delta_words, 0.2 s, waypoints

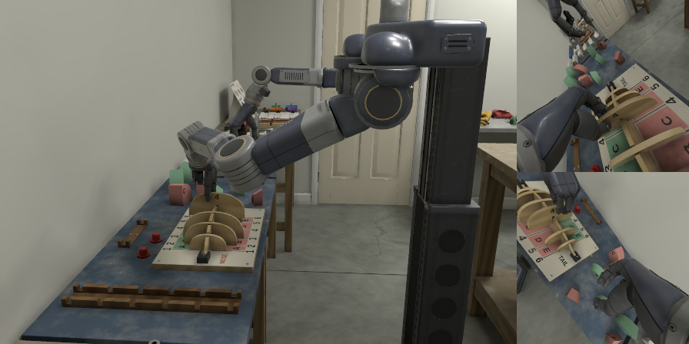R -39 351 1582, 25 97 6, -93 26 -25, 27, tips 15 26 125, 23 68 126, 7 68 126, -10 40 66, -21 39 60. L -149 448 1317, -3 100 5, -10 5 -99, 5, tips 15 -35 124, 23 -54 125, 7 -54 125, -10 -43 56, -22 -42 51. Base. Camera 553, 0 27 96, 100 1 0

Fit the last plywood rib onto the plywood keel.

R right 0 close 1t500501500i500500500m500500500r500500500l500500500 L down 20 tipaway 0 close 5t501488496i499506498m499505497r500501500l501501501 B500500500
